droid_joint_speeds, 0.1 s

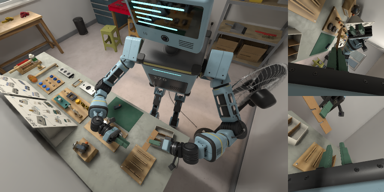R joints 68 37 -46 87 -59 52 -120, 567 -88 184, 15 96 -22, 62 8 78, 20. L joints 72 35 -50 97 107 -60 -130, 502 37 185, -3 -91 -41, 21 -41 89, 2. Torso joints 440. Base. Camera 701 126 902, -53 -28 -80, -39 92 -7

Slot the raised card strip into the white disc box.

[0.31, 0.01, -0.41, -0.04, -0.43, -0.22, 0.92, 0.82, 0.31, 0.22, -0.41, 0.39, -0.50, 0.01, 0.45, 1.00, 0.000, 0.000, 0.000, 0.00]
